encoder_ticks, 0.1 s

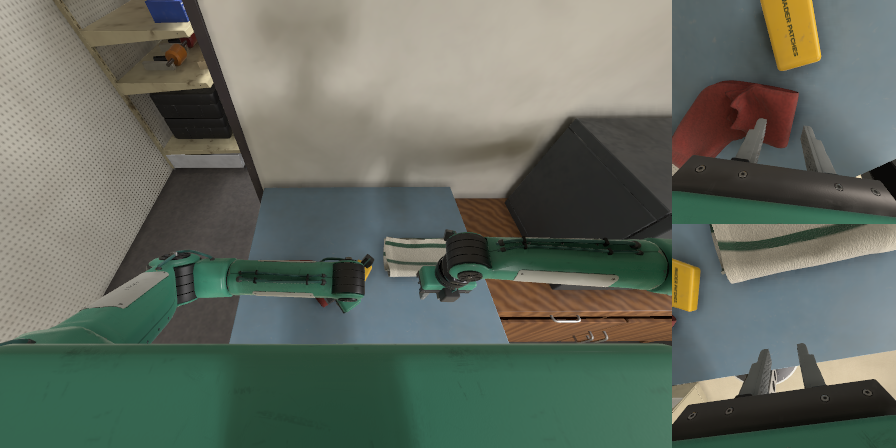R joints 66 62 -102 135 57 -75 80, 348 -246 950, 1 1 -100, -1 -100 -1, 34. L joints 44 16 -90 111 32 -102 37, 378 2 869, 20 14 -97, -79 -56 -25, 45. Torso joints 788. Base. Head 0 54. Camera 127 -2 1569, 58 0 -81, 0 -100 0
2798,2748,888,3585,2695,1190,2953,34,2545,2236,1022,3308,2411,892,2466,45,788,0,0,2048,2048,2666

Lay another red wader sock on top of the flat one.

2798,2748,888,3585,2695,1190,2953,34,2530,2233,1007,3275,2391,925,2455,45,789,0,0,2048,2048,2666
